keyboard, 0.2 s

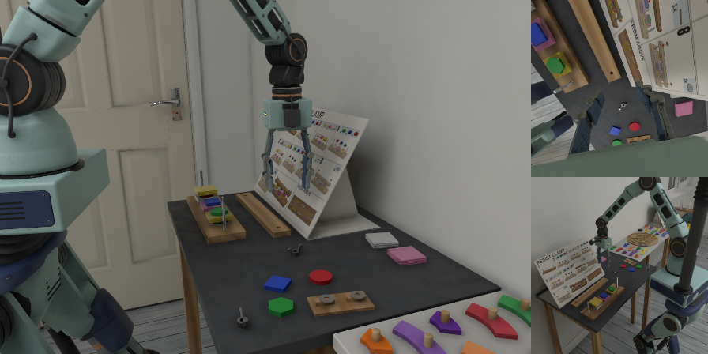R 43 252 883, 0 100 0, 98 0 20, 70. Base. Camera 386, -1 26 96, 100 3 0

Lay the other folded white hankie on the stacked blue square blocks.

> d36 r6 s28 e1
